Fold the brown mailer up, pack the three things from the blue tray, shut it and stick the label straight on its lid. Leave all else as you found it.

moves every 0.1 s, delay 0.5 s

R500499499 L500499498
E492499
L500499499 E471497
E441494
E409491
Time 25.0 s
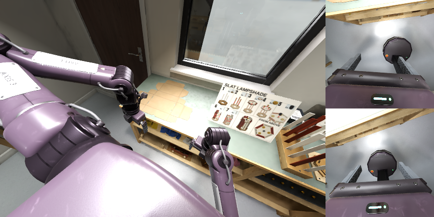C550 R548647293500600500578500437110e548625208 L466627326500600500578500437110e402526309 E538550

E381488
E362486
E352484
E353485
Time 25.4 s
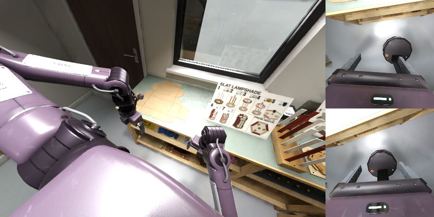C549 R544647296500600500582500443110e550626212 L459627324500600500582500443110e396526303 E535549

E365486
E386488
E416491
E450495
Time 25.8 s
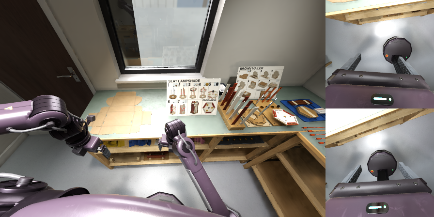C546 R505648309500600500600500491110e552627239 L418628291500600500600500491110e373527241 E505546

hold
R502500500
hold
hold
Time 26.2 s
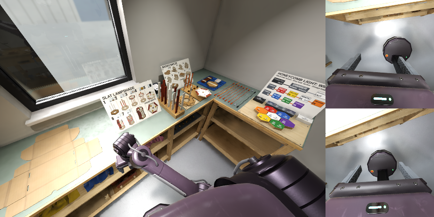C543 R460649298500600500589500546110e538628265 L397630236500600500589500546110e387528170 E472543

hold
hold
E503501
E520511
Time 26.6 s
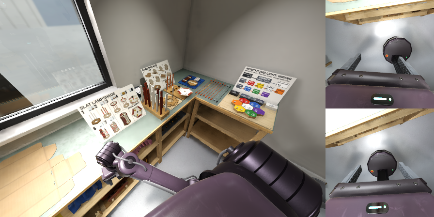C542 R452650293500600500582500557110e533628269 L396630223500600500582500557110e394528157 E465542

E548528
E577546
E592555
E584550
E557534
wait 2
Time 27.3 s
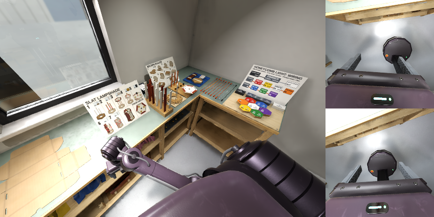C545 R457649297500600500586500551110e536627267 L396629232500600500586500550110e389527166 E469545

hold
hold
hold
hold
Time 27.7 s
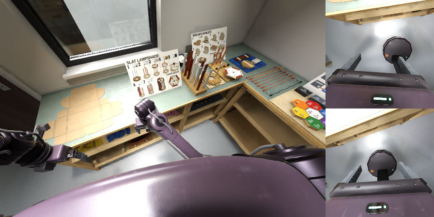C557 R484644310500600500598500517110e547623254 L404625270500600500599500517110e375523211 E490557

hold
B502504501
B505510503
B509518506
B513526509
B516534511
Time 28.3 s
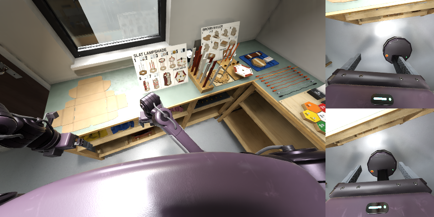C558 R487644311500600500599500513110e548623253 L406624274500600500599500513110e374523216 E492558

B519540513
B521545515
B523550516
B525553517
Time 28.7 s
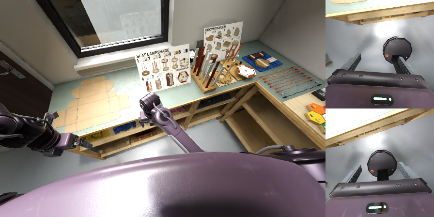C558 R486644311500600500599500513110e548623253 L405624274500600500599500513110e374523216 E492558

B526555518
B526556519
B526556518
B526555518
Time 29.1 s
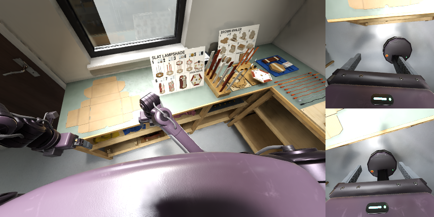C558 R487644311500600500599500513110e551623252 L405624274500600500599500513110e376523216 E492558

B525553518
B524550516
B522545514
B519539513
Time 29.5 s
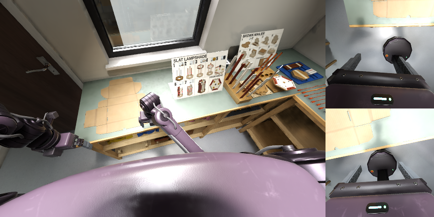C558 R487644311500600500599500513110e552623251 L405624274500600500599500513110e377523215 E492558

B516533512
B513527509
B509519506
B505511503
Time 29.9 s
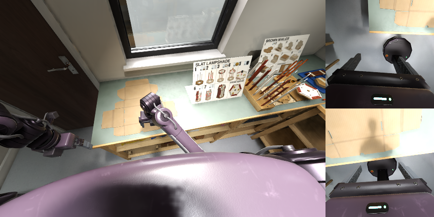C558 R488644311500600500599500513110e549623253 L406624274501600500599500513110e375523216 E492558

hold
hold
hold
hold
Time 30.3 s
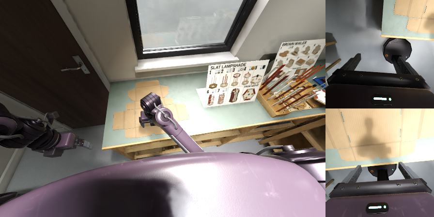C558 R488644311500600500599500513110e551623252 L406624274500600500599500513110e376523216 E492558

hold
hold
hold
hold
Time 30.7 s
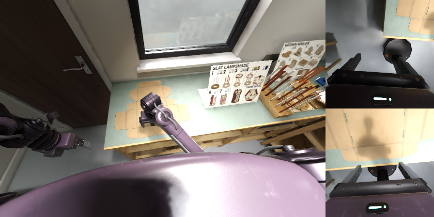C558 R488644311500600500599500513110e548623253 L406624274500600500599500513110e374523216 E492558

hold
hold
R501498499 L501498499
R500494499e499494501 L501494499e500495501
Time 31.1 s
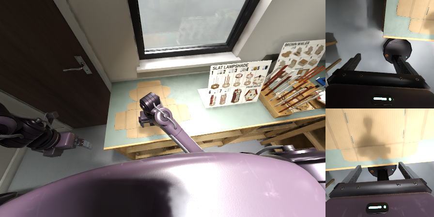C558 R487644311500600500599500513110e548623253 L406624274500600500599500513110e374523216 E492558

R500486499e499486501 L501486499e499487501
R501479499e498480501 L501478499e500481500
R502474499e498479502 L501473499e501478499
R502475499e498479502 L501475498e500479499
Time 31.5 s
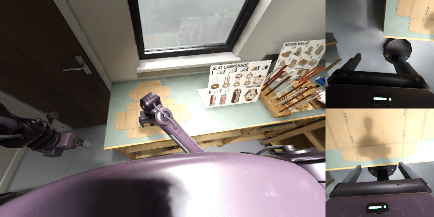C558 R487644311500600500599500513110e548623253 L406624274500600500599500513110e374523216 E492558

R501478499e498479502 L501478498e500480501
R501480499e499480501 L501480499e499481502
R501480499e499480501 L501480500e499481501
R501481499e499480501 L501481499e499482501
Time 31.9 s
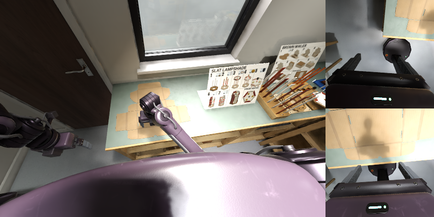C558 R487643311500600500599500513110e548624253 L406623274500600500599500513110e374523216 E492558

R502486499e500480499 L501485498e498485503
R502493499e500488499 Le497492503
L502498499
hold
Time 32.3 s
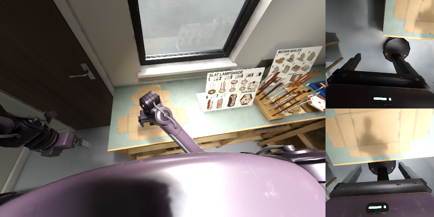C558 R487642311500600500599500513110e548624254 L406623274500600500599500513110e374523215 E492558

hold
hold
R506518487506500501460 L514509522507503498460
R512537475511500502460 L527520546514505497460
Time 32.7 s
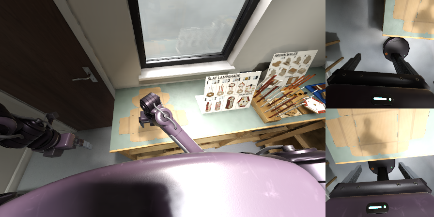C558 R487644311500600500599500513110e548623253 L406625274500600500599500513110e374523216 E492558

R515544469512500502460 L533524554517506496460
R513541470512500502500 L533523555518506496500
R512540470512499502500 L533523553517505496460
R512540471512499502460 L533523550516505497460
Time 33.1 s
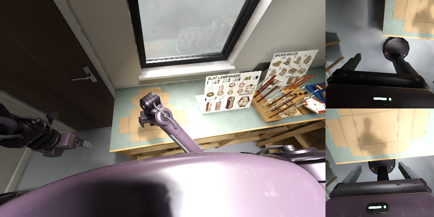C558 R487644311500600501599500513110e548623253 L406625275500600501599499513110e374523216 E492558

R511536474510500502460 L531521543515505497460
R510530478508500502460 L528519535512504497460
R509526479508500502460 L527519530510503497460
R507517487505500501461 L531524532502500496473
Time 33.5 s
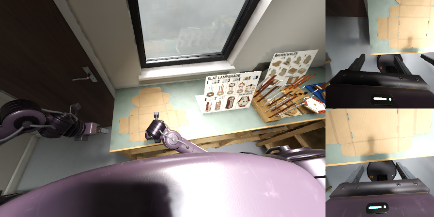C558 R492663298498598520599500513089e572621247 L420635299509596525600491502078e368554224 E492558

L538530533493498493500
R501501498 L545532533489497492500
L547533530488496492500
L546534528488496492500
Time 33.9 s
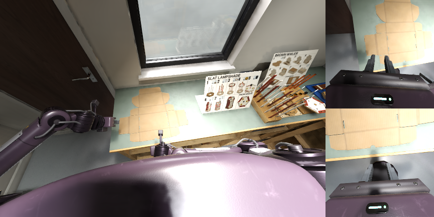C558 R496678287495594535599500514031e587612266 L432645317516589542599486494020e374579228 E492558

L546534526488497492500
L546534525488497493500
L543532525489496493500
L528520516493497495500
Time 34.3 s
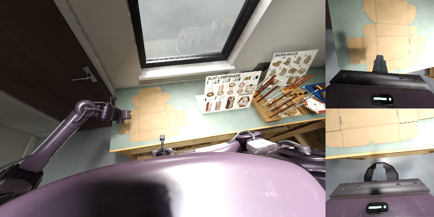C558 R498682285495593537599500514000e587609274 L449659331524591533597475499000e389598243 E492558

hold
hold
R499499497
L499500499
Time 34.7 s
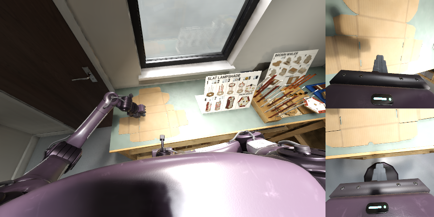C558 R497682285495593537599500514000e587609273 L469674343533593517593465510000e409606263 E492558

hold
L506510501500500499500
L518531502500500498500
L522542502500500497500
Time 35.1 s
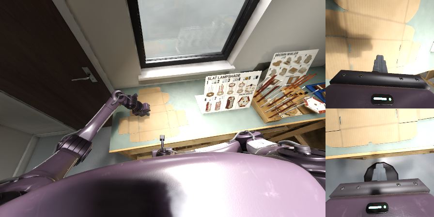C558 R497682285495593537599500514000e587609273 L474678346536592514592463513000e417606269 E492558

L514537501501500498500
L504524500
L500511499
R498503498503500500500 L500504494
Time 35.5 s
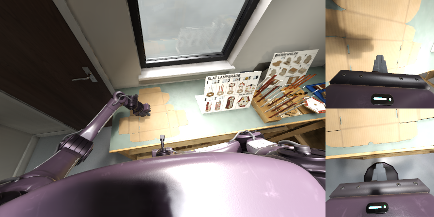C558 R497682285495593537599500514000e587609273 L476681347537592514591462513000e418606269 E492558

R497512499508500501500 L502504484
R497518501512500502500 L503504474
R499521501513500502500 L503504470e487508481
R500520500513500501500 L503504469
